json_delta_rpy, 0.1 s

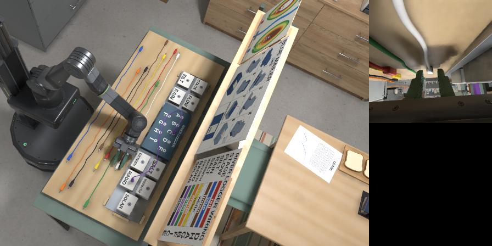R 602 -213 35, 0 -82 -57, 100 1 0, 26. Base. Camera 859 -644 1667, -4 43 -90, 90 41 16

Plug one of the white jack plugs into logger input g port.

{"arm": {"position": {"x": -0.1, "y": 0.5, "z": -0.9}, "rotation": {"roll": 0.0, "pitch": 0.1, "yaw": 0.5}, "grip": 0.00}}
